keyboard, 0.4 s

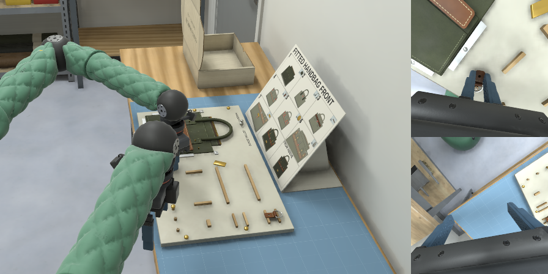R -68 854 877, 0 100 0, 18 0 98, 110. L -55 1070 1352, 0 100 0, 61 0 -79, 17. Base. Camera 1101, 2 58 81, 100 -4 0

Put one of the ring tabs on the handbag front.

L> d1 r24 w1 q20 x17
